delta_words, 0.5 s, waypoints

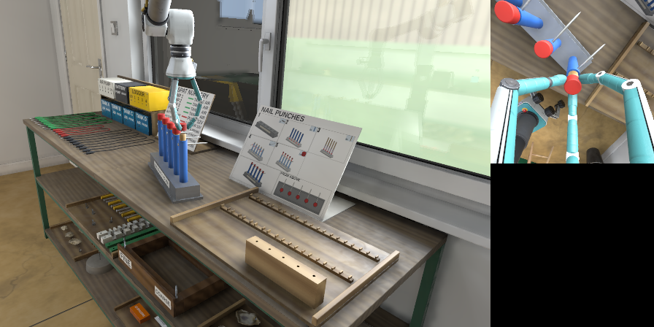R -183 270 1069, 0 100 0, 68 0 -73, 21, tips 0 -16 199, 15 9 199, -15 9 199. Base. Camera 509, 1 34 94, 100 -4 0

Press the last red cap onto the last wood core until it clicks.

R right 1 down 5 near 1 tipright 1 close 16t500512496i482490493m517490493 B500500500
